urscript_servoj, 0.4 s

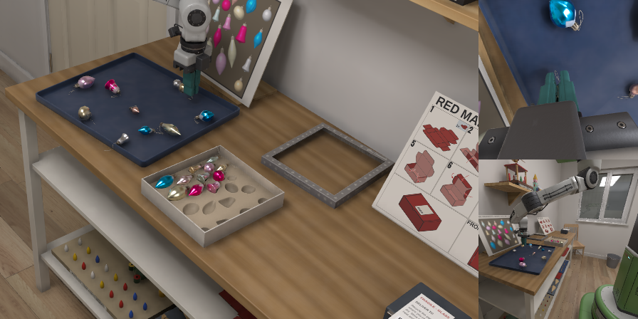R joints -48 65 105 74 -69 -70 50, 822 32 59, 0 0 -100, -99 -13 0, 8. Torso joints 548. Base. Camera -292 -1285 1087, 57 57 -59, 75 -66 9
servoj([-0.8320, 1.1412, 1.8243, 1.2860, -1.2035, -1.2275, 0.8669])
rq_move(234)
set_torso([0.548])
set_base([0.000, 0.000, 0.0000])

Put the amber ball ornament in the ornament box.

servoj([-0.8106, 1.1459, 1.8117, 1.5392, -1.1409, -1.3360, 0.3677])
rq_move(238)
